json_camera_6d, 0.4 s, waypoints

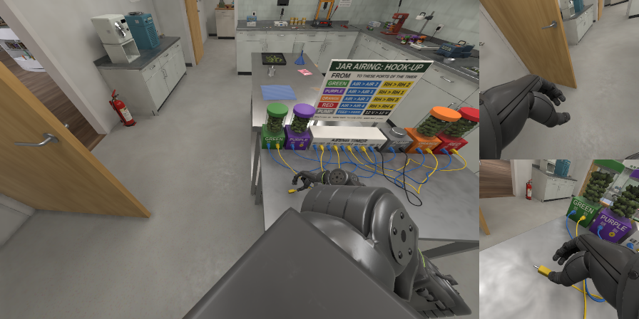R 258 119 717, -37 69 63, -24 -72 65, 21, tips 12 23 105, 20 56 106, 6 56 105, -8 34 55, -18 32 50. L -488 449 295, 25 41 87, 73 51 -45, 21, tips 12 -22 105, 20 -56 106, 5 -56 105, -8 -34 56, -18 -33 50. Base. Head -42 48. Camera 660, 0 -67 -74
{"right": {"position": [0.258, 0.119, 0.717], "rotation": [-0.898, -0.086, -0.431, -0.243, -0.720, 0.650], "gripper": 0.021, "thumb": [0.012, 0.023, 0.105], "index": [0.020, 0.056, 0.106], "middle": [0.006, 0.056, 0.105], "ring": [-0.008, 0.034, 0.055], "little": [-0.018, 0.032, 0.050]}, "left": {"position": [-0.488, 0.449, 0.295], "rotation": [0.634, -0.754, 0.174, 0.730, 0.510, -0.454], "gripper": 0.021, "thumb": [0.012, -0.022, 0.105], "index": [0.020, -0.056, 0.106], "middle": [0.005, -0.056, 0.105], "ring": [-0.008, -0.034, 0.056], "little": [-0.018, -0.033, 0.050]}, "base": [0.000, 0.000, 0.000], "head": [-0.734, 0.838]}

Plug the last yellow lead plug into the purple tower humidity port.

{"right": {"position": [0.244, 0.146, 0.740], "rotation": [-0.901, -0.093, -0.424, -0.232, -0.721, 0.653], "gripper": 0.009, "thumb": [0.012, 0.029, 0.105], "index": [0.020, 0.049, 0.106], "middle": [0.006, 0.051, 0.105], "ring": [-0.008, 0.034, 0.055], "little": [-0.017, 0.033, 0.049]}, "left": {"position": [-0.488, 0.449, 0.295], "rotation": [0.634, -0.753, 0.174, 0.730, 0.510, -0.454], "gripper": 0.021, "thumb": [0.012, -0.022, 0.105], "index": [0.019, -0.056, 0.106], "middle": [0.005, -0.056, 0.105], "ring": [-0.008, -0.034, 0.055], "little": [-0.017, -0.033, 0.049]}, "base": [0.000, 0.000, 0.000], "head": [-0.734, 0.838]}
